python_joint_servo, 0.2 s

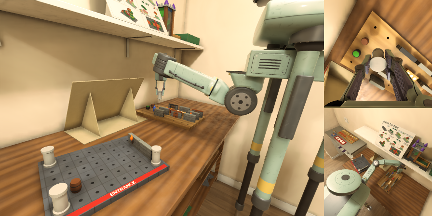R joints -4 109 92 70 73 94 -5, 743 -331 145, 1 0 -100, -88 -47 -1, 31. Torso joints 618. Base. Camera 254 662 355, 41 -87 -28, -90 -44 6
arm.servo_j([-0.063, 1.894, 1.598, 1.224, 1.267, 1.648, -0.083])
arm.gripper.move(0.031)
torso.move(0.618)
base.move(0.000, 0.000, 0.000)

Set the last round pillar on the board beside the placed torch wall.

arm.servo_j([-0.228, 1.922, 1.553, 1.460, 1.224, 1.624, -0.229])
arm.gripper.move(0.000)
